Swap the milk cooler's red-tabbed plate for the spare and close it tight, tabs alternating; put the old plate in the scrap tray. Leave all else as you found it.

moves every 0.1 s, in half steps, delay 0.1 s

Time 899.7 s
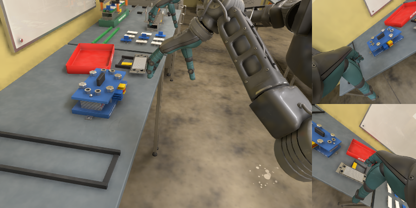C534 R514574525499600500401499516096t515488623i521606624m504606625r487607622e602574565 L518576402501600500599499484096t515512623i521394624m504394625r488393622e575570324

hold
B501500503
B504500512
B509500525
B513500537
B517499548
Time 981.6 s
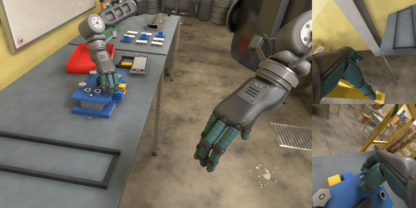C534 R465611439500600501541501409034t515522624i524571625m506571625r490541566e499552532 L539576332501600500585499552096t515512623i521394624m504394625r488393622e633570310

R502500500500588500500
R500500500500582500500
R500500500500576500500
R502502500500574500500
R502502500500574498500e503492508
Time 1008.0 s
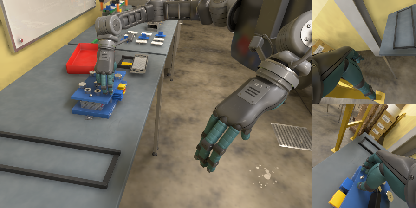C534 R465611439500600501487501401034t515522624i524571625m506571625r490540566e507564541 L539576331501600500585499552096t515512623i521394624m504394625r488393622e633569310

R502500500500582500500
R502502500500582500500
R498502500500584500500e497528488
R492502503500568500500t500505500i500495500m499496500
R491502505502536500500m499497501
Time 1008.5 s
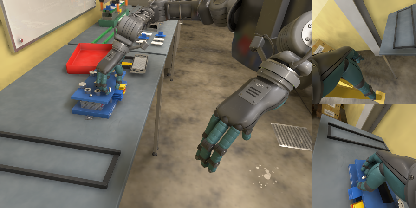C534 R466611439500600499424500435031t515522624i524571625m507567624r490540566e509564544 L539576331501600500585499553096t515512623i521394624m504394625r488393622e633569310

Rt500505500i500495500m499498501
Rt500504500i500495500m500497501
Rt500504500i500495500m500496500
Rt500504500i500495500m500495500
Rt500504500i500495500m500495500
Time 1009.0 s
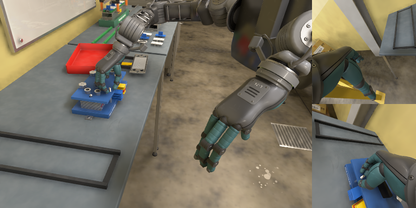C534 R465611439500600500418500443018t515530624i524563625m507562625r490540566e508566542 L539576331501600500585499553096t515512623i521394624m504394625r488393622e633569310

Rt500504500i500495500m500495500
Rt500504500i500495500m500495500
Rt500504500i500494500m500495500
R500502500500496500500t500504500i500494500m500495500
R500502500500468500500t500504500i500494500m500495500
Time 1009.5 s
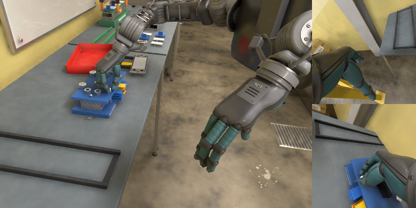C534 R465611439500600500418500442005t516536624i524556626m506554625r490540566e508566542 L539576331501600500585499553096t515512623i521394624m504394625r488393622e633569310

R502500500500436500500t499504500m500500499
R502500502498418500500t500502499i499498499m500498499
R500500500498416500500t500509497i498495498m499495498r500500498
R500500498498416500500t501515494i498492496m499491496r500500497
R500498498498414500500t502518493i498490496m499490495
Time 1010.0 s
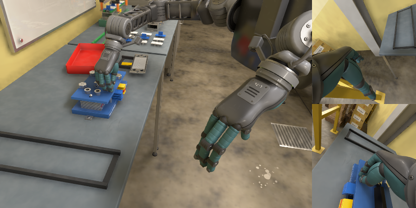C534 R465611439500600501466501406000t516539624i523551625m506551625r490540565e509564545 L539576331501600500585499553096t515512623i521394624m504394625r488393622e633569310

R500496498498410500500r500500497
R500494496498404500500t501517493r500500497e467522444
R499494494498398500500
R501492494498392500500r500500497
R503492494500390500500e456506403
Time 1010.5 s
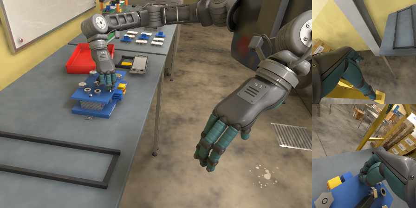C534 R465611440500600500550500413000t517542623i524548624m506545622r490540561e503569533 L539576332501600500585499552096t515512623i521394624m504394625r488393622e633569310

R503492494500408500500i497493497r500501497e464494416
R503494494500450500500e482494454
Rr500501498
Rm500499500r500501498
Rr500501499
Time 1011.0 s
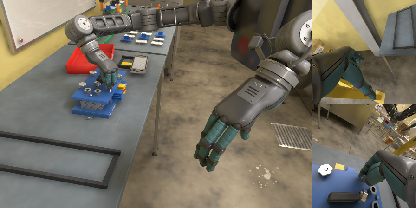C534 R464610440500600500586500449000t516542623i523549625m505543620r490541557e496570518 L539576332501600500585499552096t515512623i521394624m504394625r488393622e633569310

Rt501514495i499494498m500501501
R505500493500498500500t500501498i500505500m501512503r500499504
R505502493t499486501i502517502m501521504r500499505
R503506494t499480501i501522500m501525504r500499505
R504508498502520502500t498489501i501512500m501519505r500499506
R502506502504562502500t500490500i499509499m500513501r500499505
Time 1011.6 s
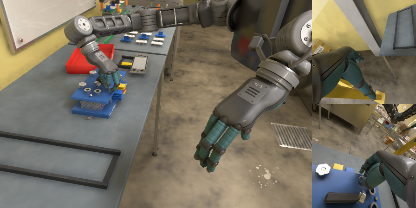C534 R465611439500600499586499449022t515528624i525566626m506564624r490541561e496570517 L539576331501600500585499553096t515512623i521394624m504394625r488393622e633569310

R500502504502596500500t500496500m500506500
R500500504500610500500
R500500502500608500500e541470588
R502500500500600500500
R500500500500594500500
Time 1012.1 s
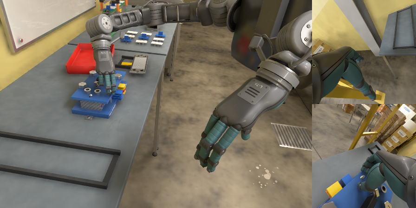C534 R465611439500600501517501401034t515522624i523572625m507572625r490540566e504567536 L539576331501600500585499552096t515512623i521394624m504394625r487393622e633569310

R502500500500588500500
R502500500500586500500
R502500498500586500500
R502502498500588500500e502524496
R496502500500584500500t500506500i500496500m499496500
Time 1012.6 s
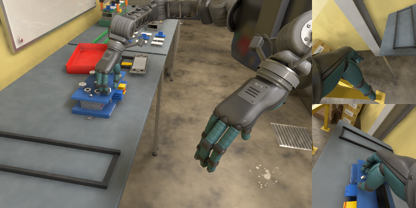C534 R466611439500600501441501419035t515522624i523572625m508572625r490540566e509563545 L539576331501600500585499553096t515512623i521394624m504394625r488393622e633569310

R491502507500556500500m498496501
R489502507502524500500i500496500m499498501
Rt500504500i500496500m500498501
Rt500504500i500496500m500496500
Rt500504500i500496500m500496500
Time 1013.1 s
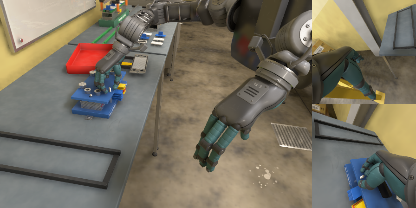C534 R465611439500600500418500443021t515529624i523566625m507564625r490540566e508567542 L539576331501600500585499552096t515512623i521394624m504394625r488393622e633569310

Rt500504500i500496500m500496500
Rt500504500i500496500m500496500
Rt500504500i500496500m500496500
R500500500t500504500i500496500m500496500
Rt500504500i500496500m500496500
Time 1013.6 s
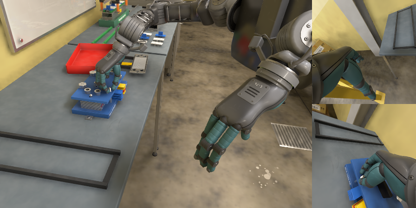C534 R465611439500600500418500443009t515535624i523560625m506558625r490540566e508567542 L539576331501600500585499552096t515512623i521394624m504394625r488393622e633569310

Rt500504500i500495500m500496500
Rt500504500i500495500m500495500
Ri500495500m500495500
Rt500499500i500495500m500501500
R500500500500480500500t500508497i499498499m499497498
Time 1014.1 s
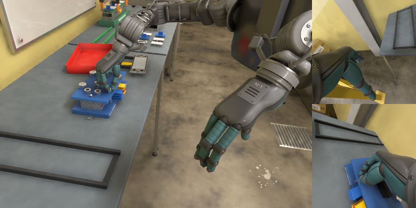C534 R465611439500600500418500443000t515538625i524553626m507553626r490540566e508567542 L539576331501600500585499552096t515512623i521394624m504394625r488393622e633569310

R500500500500444500500t501516494i498495497m499494496r500500497
R498498502498420500500t502521492i498493496m499491495
R498498500498414500500t501517493i499494497m500493496r500500497
R496496498498416500500t501517492i499494497m500493496r500500497
R495494495496414500500t500515493m500495498
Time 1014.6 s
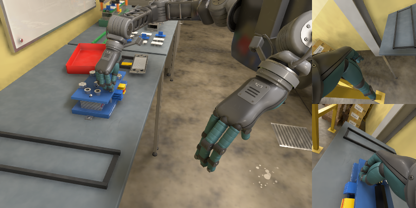C534 R465611440500600502462502407000t517543623i523550624m506549623r490540563e510565545 L539576332501600500585499552096t515512623i521394624m504394625r488393622e633569310

R497494492496410500500r500500497
R497492492498404500500r500501497
R499490492498396500500e461524428
R499490492498392500500e457520412
R501490492498390500500t499515494r500501498e456508405
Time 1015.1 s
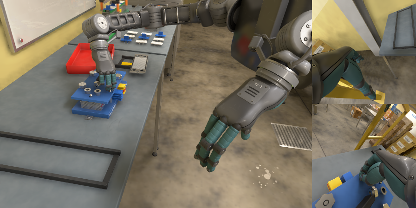C534 R464611440499600501546501411000t518544623i523551624m506547622r490541558e503570534 L539576332501600500585499553096t515512623i521394624m504394625r488393622e633569310

R503490494498402498500e463498412
R503492494500440498500
Ri498494498r500501499
hold
hold
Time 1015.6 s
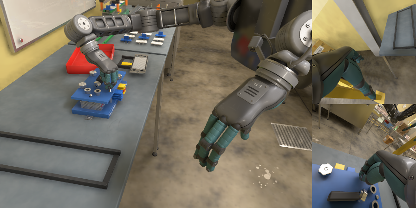C534 R464610440500600500586500449000t518544623i523552624m506544621r490542556e496571517 L539576332501600500585499552096t515512623i521394624m504394625r488393622e633569310

Rt499514494i499494497m500501500
R505500493500498500500t498503498i500502500m501509503r500499503
R505504493t498486501i502514501m501521504r500497506
R505506493500506500500t497490502i501508502m501515505r500499506
R507508495502544500500t497478502i502518501m501527505r500499506
R504506502502586500500t499485501i499512500m500516502r500500505
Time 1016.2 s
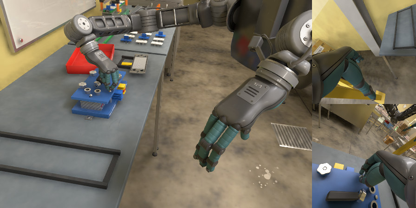C534 R464610439500600499586500449008t516536624i524561625m507558624r490540561e496571517 L539576331500600500585500553096t515512623i521394624m504394625r488393622e633569310

R501500506502606500500t500490500i499509499m500509500
R498498502500610500500e539472590
R500500498500604500500
R502502500500596498500
R504500500500590500500
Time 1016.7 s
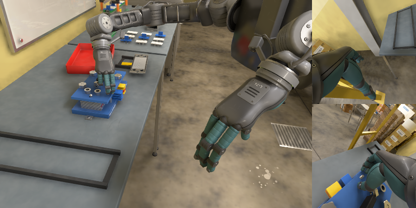C534 R464611439499600501515501401035t515522625i523572625m507572625r490540566e505567538 L539576331501600500585499552096t515512623i521394624m504394625r488393622e633569310

R502500500500586500500
R502500500498586500500
R502500498500588500500e504514502
R500502500502590500500t500502500m499499500e496538482
R494502503500570500500t500506500i500496501m499496501
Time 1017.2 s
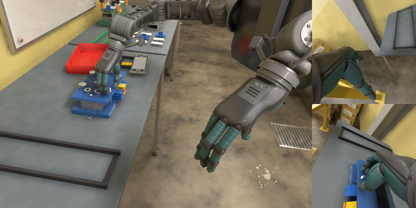C534 R466611439500600500440500420034t515522625i523572625m508571625r490540566e509565545 L539576331501600500585499553096t515512623i521394624m504394625r488393622e633569310

R491504505502534500500t500506500m498497501
Rt500505500i500496500m499497501
Rt500505500i500493500m500495500
Rt500505500m500495500
Ri500494500m500495500
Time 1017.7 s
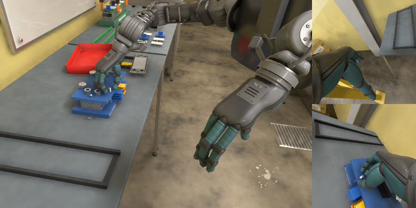C534 R465611439500600500418500443021t515529625i524567626m506564625r490540566e508569542 L539576331501600500585499552096t515512623i521394624m504394625r488393622e633569310

R500500502t500505500i500493500m500495500
Rt500505500i500494500m500495500
Rt500505500i500494500m500495500
Rt500505500i500493500m500495500
R500500500500494500500t500505500i500494500m500495500
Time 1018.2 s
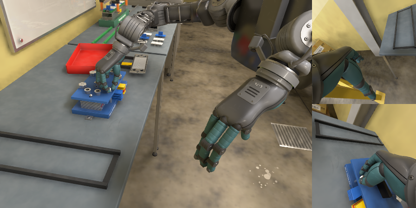C534 R465611439500600500418500443005t515536625i524557626m506556625r490540566e508569542 L539576331501600500585499552096t515512623i521394624m504394625r488393622e633569310

R500500500500464500500i500495499m500495500
R500500500498430500500t500507497i499496498m500497498r500500499
R498500502498414500500t501512495i498494497m499496497r500500497
R498500500498414500500t501516493i498493497m499494496
R498498498498412500500t501517493i498492496m499494496r500500497e488504483
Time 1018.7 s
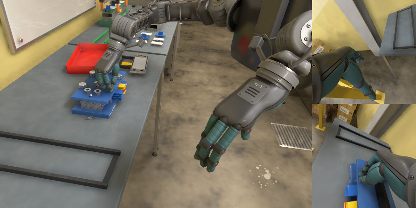C534 R465611440500600501449501414000t516540624i524551625m506552625r490540565e510566545 L539576331501600500585499552096t515512623i521394624m504394625r488393622e633569310

R498494496498408500500t501517493m500494496r500500497
R497492494498406500500
R497492494498400500500i498494498m500496498r500500497
R499492492498394500500r500501497
R501492492498390500500e454510405
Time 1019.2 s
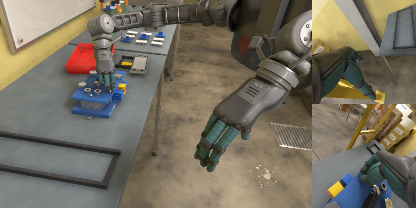C534 R465611440500600501530501405000t517543623i523548624m506548622r490541560e504571535 L539576332501600500585499552096t515512623i521394624m504394625r488393622e633569310

R501492492498392500500t500516493i498493497m500497499r500501497e459496406
R503490492500424500500r500501498
R505494493502466500500r500501498
Ri498493497r500501499
hold
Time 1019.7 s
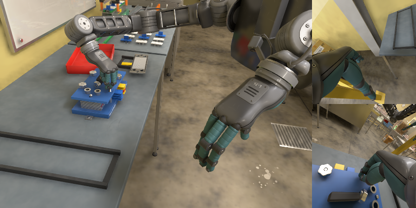C534 R464610440500600500586500449000t516543623i523549625m505544621r490542556e497572517 L539576332501600500585499552096t515512623i521394624m504394625r488393622e633569310

hold
Rt501510496i499497498m500505501r500500501
R505502493500498500500t499494500i501510501m501517504r500499505
R505504493t499480501i501519500m501525504r500497507
R503508496502502500500t498487502i500513501m501514505r500499506
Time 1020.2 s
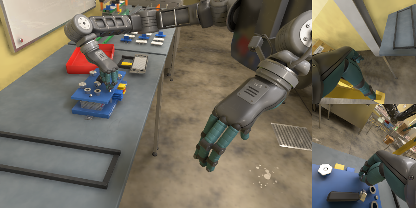C534 R464610440500600499587500450000t517540623i524554625m506552622r490542559e496572517 L539576332501600500585499553096t515512623i521394624m504394625r488393622e633569310

R502510500502536500500t499485501i499512500m500513502r500499505
R500504502502578500500i499507500m500507500r500500504
R501500506502604500500
R500500504502610500500
R502500500500606500500
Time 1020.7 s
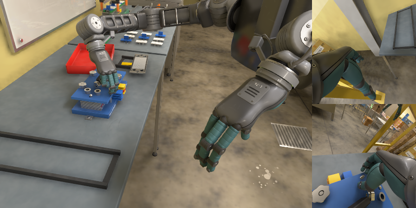C534 R465611440500600501546501411033t515523624i523571625m506571625r490540566e501572528 L539576332501600500585499552096t515512623i521394624m504394625r488393622e633569310

R502500498500600500500e534464568
R500500500500594500500
R500500500500588500500
R502500500500586500500
R502500498500586500500e506514503
